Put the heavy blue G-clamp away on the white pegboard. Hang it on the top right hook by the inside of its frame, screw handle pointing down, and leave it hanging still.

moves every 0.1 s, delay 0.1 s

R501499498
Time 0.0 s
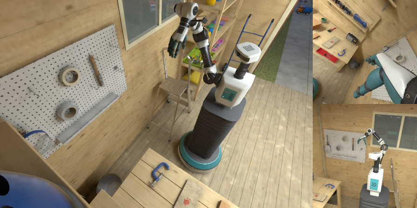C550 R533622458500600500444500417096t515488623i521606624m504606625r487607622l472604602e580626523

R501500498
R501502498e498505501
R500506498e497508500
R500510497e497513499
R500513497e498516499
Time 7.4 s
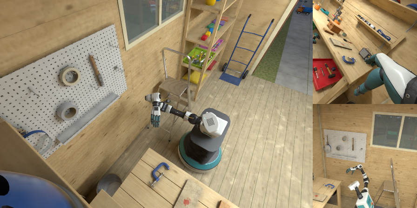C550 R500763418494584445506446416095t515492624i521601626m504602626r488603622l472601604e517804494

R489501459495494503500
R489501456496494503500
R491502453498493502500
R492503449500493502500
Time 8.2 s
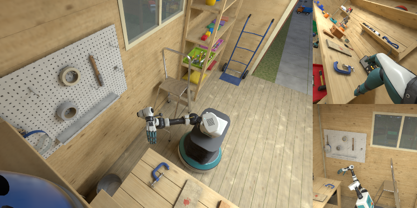C550 R492766381500580440525442423095t515492624i521601626m504602626r487603622l472601604e509810447

R505514443510492503500
R509517445512492503500
R512520448513491504500
R514522452514490505500
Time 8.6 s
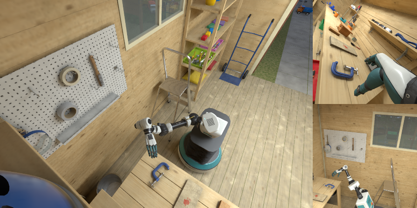C550 R494772359504587451535453419095t515492624i521601626m504602626r487603622l472601604e515804427

R514524458515489505500
R515526464516489506500
R515526472515490506500
R514524479513490506500
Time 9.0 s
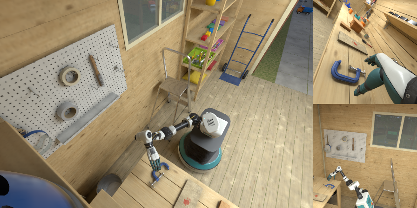C550 R499783342504596471550473417095t515492624i521601626m504602626r487603622l472601604e523795413

R511520486510491505500
R509517491509492505500
R507513495507494504500
R506510497505496503500
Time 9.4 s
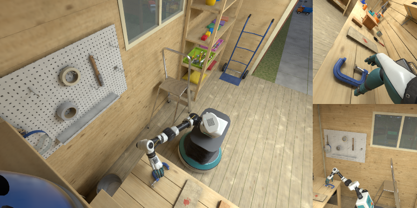C550 R503792336499599487561490422095t515492624i521601626m504602626r487603622l472601604e528789408

R504506499503498501500
hold
hold
hold
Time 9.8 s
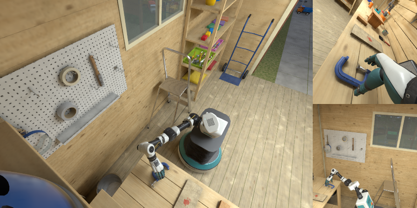C550 R504795335498600492565495424095t515492624i521601626m504602626r487603622l472601604e529786407

hold
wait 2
R504498502
R504497502
hold
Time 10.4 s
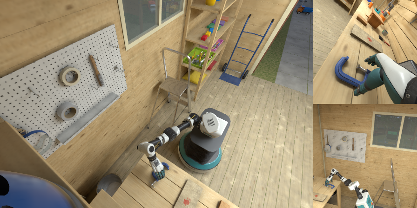C550 R504795335498600492564495424095t515492624i521601626m504602626r487603622l472601604e529787407

hold
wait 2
R502501501
R502503501501499500500
R502505500502499499500
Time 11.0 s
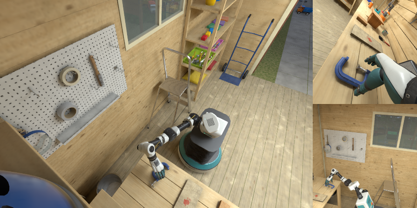C550 R504795335498600492564495424095t515492624i521601626m504602626r487603622l472601604e529787407

R503505500502499499500
R503505501501499499500
R502506501501498499500
R502505501
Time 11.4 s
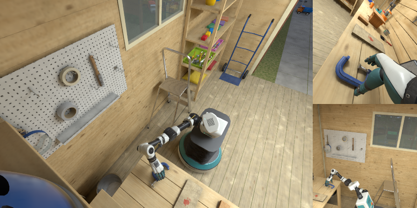C550 R504798335499600494566496425095t515492624i521601626m504602626r487603622l472601604e530786407

R503504501501499499500
R503505501501499499500
R503505501
R503505502
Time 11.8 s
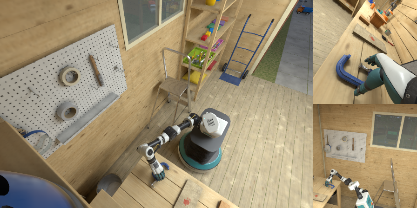C550 R504800335501600496567496426095t515492624i521601626m504602626r487603622l472601604e530783408

R503506502
R503505502
R503505502
R503504502
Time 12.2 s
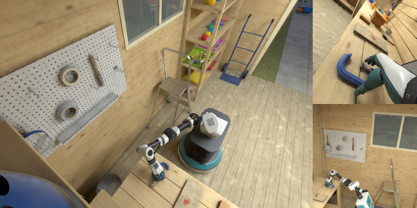C550 R504803335501600496567496426095t515492624i521601626m504602626r487603622l472601604e529787407

R502505502
R502504501
R503505501
R503505501
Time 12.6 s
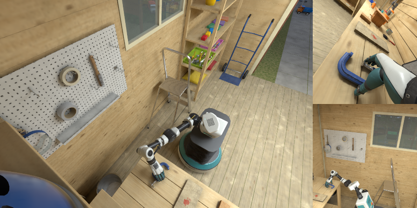C550 R504805335501600496567496426095t515492624i521601626m504602626r487603622l472601604e529791406

R503505502
R502499501
hold
hold
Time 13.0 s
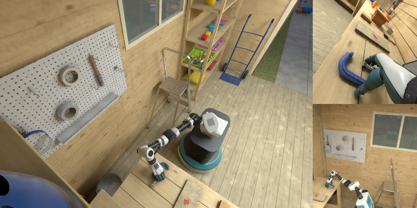C550 R504805335500600496567497426095t514491624i521601626m504602626r487603622l472601604e529792406

Rt502501500
hold
hold
Rt501507501i500497500m500496500r500495500l500496502
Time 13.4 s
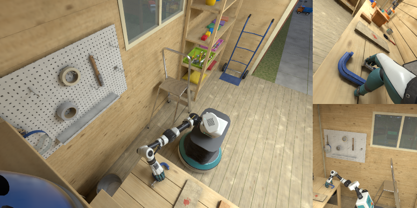C550 R504805335501600496567497426095t515491624i521601626m504602626r487603622l472601604e529791406

R502500502t500507501
Rt500507501i500497500m500496500r500495500
Rt500507501i500497500m500495500r500495500l501498501
Ri500496500r500495500l501498501
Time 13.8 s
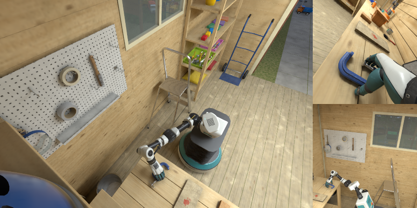C550 R504805335501600496567497426089t514494624i521598626m504598626r488598622l472598606e529792406

Rm500495500r500495500l500497501
Rt501507501i500497500m500495500r500495500l500496502
Ri500497500m500495500r500495500
Rm500495500r499500500l500491502
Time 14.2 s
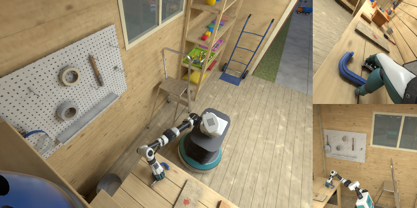C550 R504805335500600496567497426082t514495624i521593626m504591626r488592622l472594608e529792406

Ri500497500m500495500r500501500
Rt501502501i500497500m500495500l500498501
Ri500497500m500495500
Ri500497500m500495500
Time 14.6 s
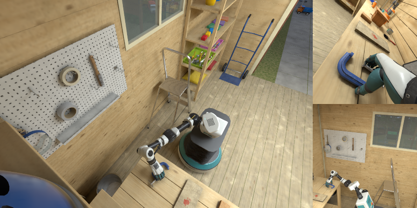C550 R504805335500600496567497426077t515496624i521589626m504585626r488592622l472589609e529791406

R502501501t501500500i500497500m500500499l500501500
R502501501i500497500m500501500
Ri500497500
Ri500497500
Rt501507502i500498500m500498500r500499500
Rt501526502i500490500m500493499r500497500
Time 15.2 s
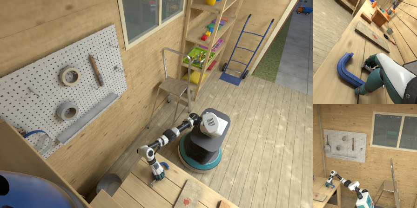C550 R504805335500600496567497426075t514495624i521585626m504585626r488592622l472589609e529792406

Rt502543498i500481498m500489498r500495500l500499500
Rt503548495i500478497m500488497r500494500
Rt504547494m500487497r500494500
Ri500479496r500494500
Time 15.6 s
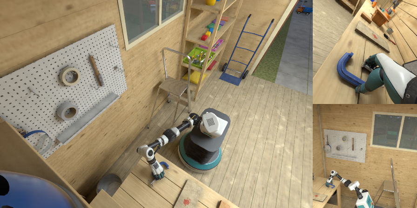C550 R504805336500600497567497426069t514499625i521582626m504583625r488587622l473587610e529792406

R501498499498500499500t504547494r500495500
R498492499495501500500r500495500
R494482500491502502500
R489470503487503504500
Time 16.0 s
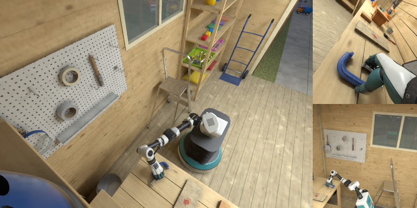C550 R503805335500600496567497426068t516499625i521581625m504581625r488584622l473586610e529791406

R486460508485502506500t500546494
R483456513483502508500
R482458518483500509500
R482462524483499510500t499546494
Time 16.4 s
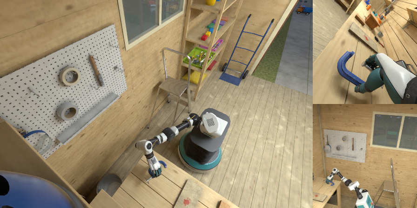C550 R498794335494598480565489425067t517500625i521582625m504582625r488584622l473586610e526790410

R484467530484498511500
R486473536485497512500
R488478540486495513500t498546493
R490483544488494514500
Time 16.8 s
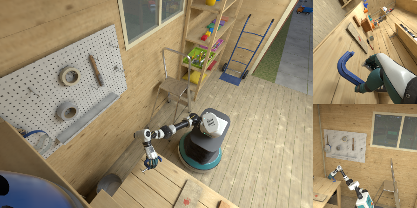C550 R489779346479587456569481430067t517500625i521582625m504582625r488584622l473586610e520794417

R493487545490494515500
R496490546491494516500t497546494
R498491543492495515500
R499491539493496513500
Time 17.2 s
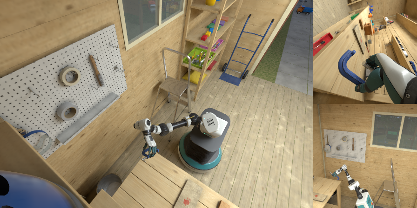C550 R484774363467574441578486439064t517501625i521580625m504580625r488585622l473587610e514802429

R499491533494497511500t496544494i500481498m500490498
R500491528495497509500
R500493519496498506500
R501495509
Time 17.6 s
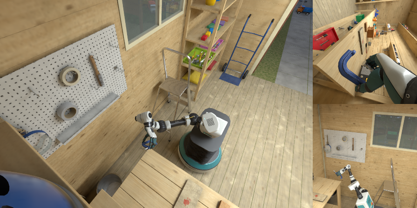C550 R483771376459562433582493444064t516501625i520580625m504580625r488585622l473588610e511806440

hold
R502497500t495544493l501500500
hold
hold
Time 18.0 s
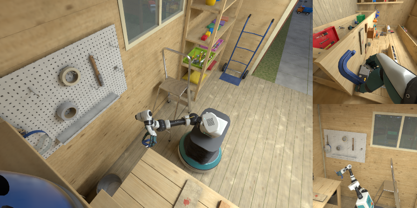C550 R483770378458560431583494445064t516501625i520581625m504580625r488585622l473588610e510807442

R502495501500500501500
R502491502e501494501
R503486502e503489503
R503481502t498543494l500497501e504484504
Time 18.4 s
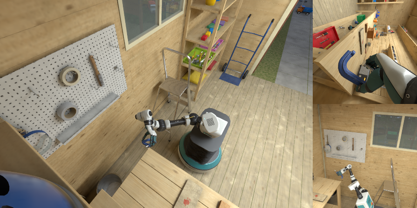C550 R483770378458560431583495445064t514502625i520581625m504580625r488586622l473589609e510806442

R503479502e505481504
R502478501500500500500e506478505
R502474501e507474506
R503471501e507470505
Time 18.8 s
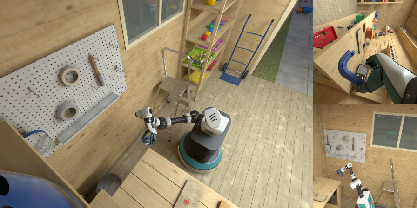C550 R483762379458559431583495445064t514502625i520581625m504580625r488586622l473589609e512798443

R503468501500500500500e507468503
R502469500e507469502
R501472500e507471504
R502473501e507472505
